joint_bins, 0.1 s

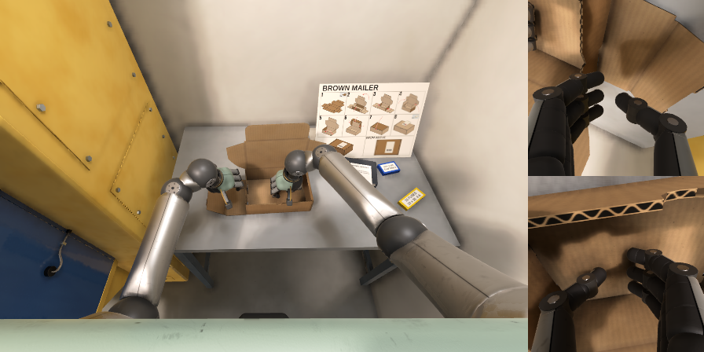R joints 37 11 -39 61 -58 -57 -2, 608 -77 873, 21 10 -97, -4 99 9, 24, tips 0 -21 145, 23 21 146, 0 21 146, -23 21 147. L joints 9 4 -8 94 -38 -73 -23, 587 120 940, 43 -16 -89, -26 92 -29, 13, tips 0 8 140, 23 -22 147, 0 -22 147, -23 -22 147. Torso joints 927. Base. Head 0 54. Camera 123 -2 1644, 58 0 -81, 0 -100 0

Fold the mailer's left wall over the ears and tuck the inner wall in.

128 128 128 128 128 128 128 52 128 128 128 128 128 128 128 128 128 128 128 128 128 118 156 126 105 130 123 56 128 129 128 128 128 128 128 128 128 128 128 128 128 128 128 128 128 128
